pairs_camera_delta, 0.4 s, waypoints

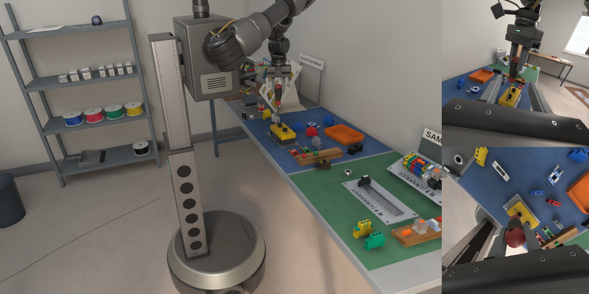R 275 -269 1411, 8 88 48, 97 3 -22, 32. L 195 -328 1511, 57 41 -71, -82 33 -47, 54. Base. Camera 698, -8 -87 -48

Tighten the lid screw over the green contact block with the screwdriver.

R: position x=+0 y=+0 z=+0 rotation rx=-4.2 ry=-48.4 rz=-26.5 grip=-32 | L: position x=+0 y=+0 z=+0 rotation rx=+0.0 ry=+0.1 rz=+0.0 | base forward=+0 left=+0 turn_left=+0.0
